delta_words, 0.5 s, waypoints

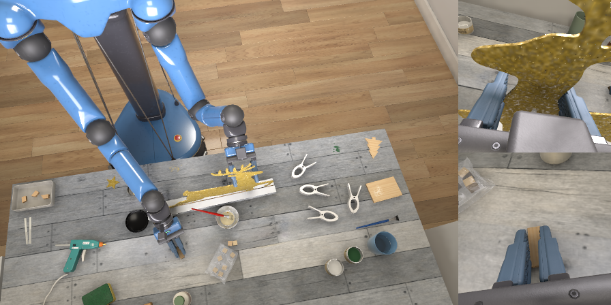R -188 1213 111, 35 65 -68, -89 0 -45, 15. L 49 1029 321, 20 41 -89, -98 0 -22, 62. Camera 1233, -1 92 38, 100 1 0

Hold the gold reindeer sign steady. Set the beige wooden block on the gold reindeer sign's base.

R up 24 close 15 L down 2 tipaway 0 close 4
